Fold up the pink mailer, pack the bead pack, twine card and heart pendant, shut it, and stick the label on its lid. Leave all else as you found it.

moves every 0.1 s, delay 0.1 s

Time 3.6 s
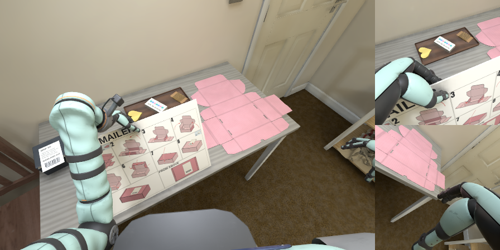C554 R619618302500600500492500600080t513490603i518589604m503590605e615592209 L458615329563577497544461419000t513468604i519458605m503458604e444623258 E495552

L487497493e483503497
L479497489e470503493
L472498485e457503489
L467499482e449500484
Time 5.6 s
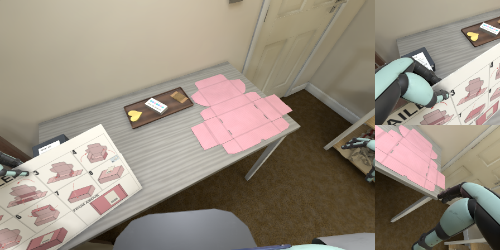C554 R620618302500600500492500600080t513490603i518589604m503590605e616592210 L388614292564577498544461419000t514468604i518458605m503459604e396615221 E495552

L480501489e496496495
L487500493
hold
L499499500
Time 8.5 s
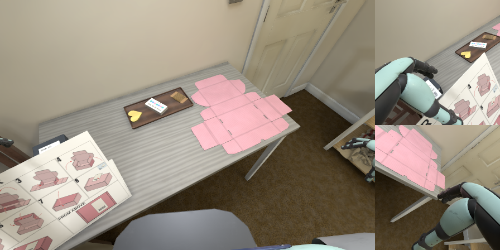C554 R619618302500600500492500600080t513490603i518589604m503590605e616592210 L390595293547588505529490405081t512510603i518410604m503410606e389611225 E495552

hold
hold
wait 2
L500498501
hold
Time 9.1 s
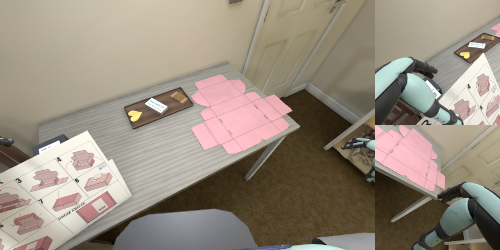C554 R620618302500600500492500600080t513490603i518589604m503590605e616592210 L390595293548588505529490405081t513510603i518410604m503410606e389611224 E495552

hold
hold
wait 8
B499495502
B499487505
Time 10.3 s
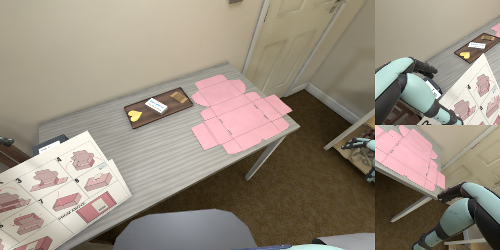C554 R620618302500600500492500600080t513490603i518589604m503590605e616592210 L390595293548588505529490405081t513510603i518410604m503410606e389610225 E495552

L503497500 B498480508
B497473512
B496466515
B496459517
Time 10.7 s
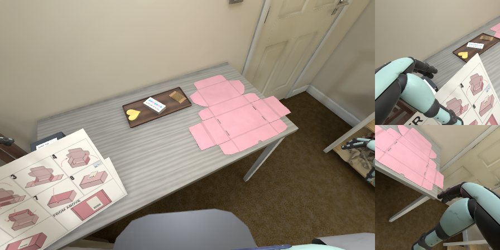C554 R620618302500600500492500600080t513490603i518589604m503590605e617592210 L391595293548588505529489405081t513510603i518410604m503410606e391610225 E495552

B496453520
B495448522
B494444524
B494439526
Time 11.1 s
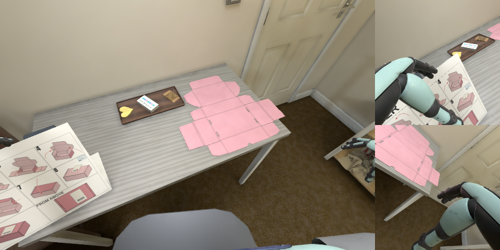C554 R620618302500600500492500600080t513490603i518589604m503590605e617592210 L390595293548588505529489405081t513510603i518410604m503410606e390610225 E495552

B494436527
B494433528
B494431529
B494430530
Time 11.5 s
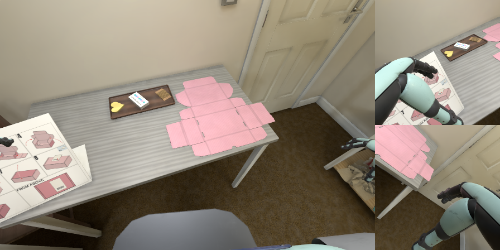C554 R620618302500600500492500600080t513490603i518589604m503590605e620592211 L390595293548588505529490405081t513510603i518410604m503410606e393610224 E495552

B494431530
B494431529
B493433528
B494436527
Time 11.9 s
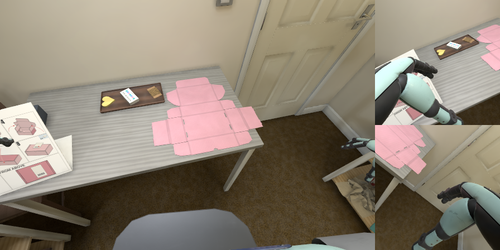C554 R619618302500600500492500600080t513490603i518589604m503590605e619592211 L390594293548588505529490405081t513510603i518410604m503410606e392610223 E495552

B494439526
L498500501 B494442524
B495447522
B496454520
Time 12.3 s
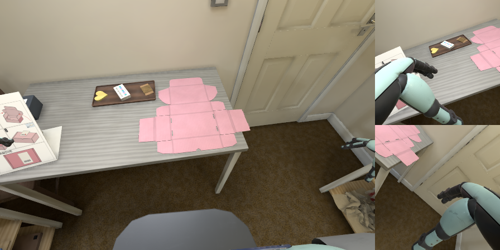C554 R619618302500600500492500600080t513490603i518589604m503590605e615592210 L390594293548588505529490405081t513510603i518410604m503410606e388610225 E495552

B496460518
B497465515
B497472511
B498480508
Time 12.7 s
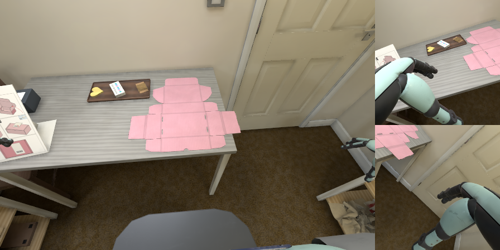C554 R619618302500600500492500600080t513490603i518589604m503590605e615592210 L389594293548588505529490405081t513510603i518410604m503410606e388610225 E495552

B499487506
hold
hold
hold
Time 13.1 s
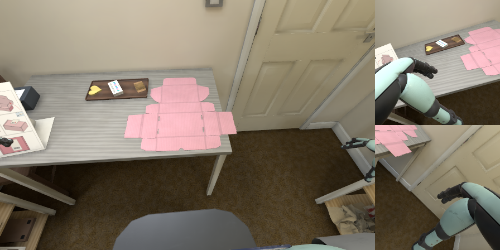C554 R619618302500600500492500600080t513490603i518589604m503590605e614592210 L389594293548588505529490405081t513510603i518410604m503410606e387610225 E495552

hold
hold
hold
hold
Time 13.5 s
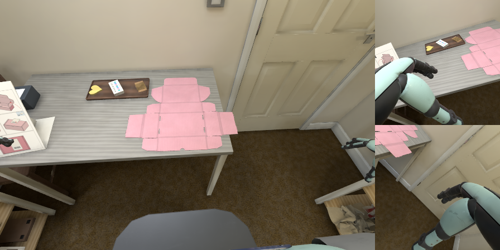C554 R620618302500600500492500600080t513490603i518589604m503590605e616592210 L390595293548588505529489405081t513510603i518410604m503410606e390610225 E495552

hold
hold
hold
hold
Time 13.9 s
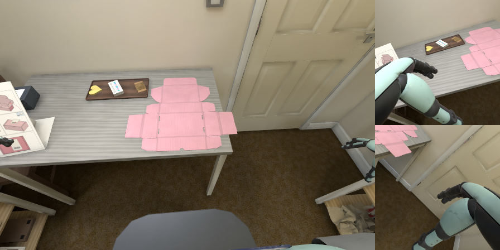C554 R620618302500600500492500600080t513490603i518589604m503590605e616592210 L390595293548588505529490405081t513510603i518410604m503410606e389610225 E495552

hold
hold
hold
E502497
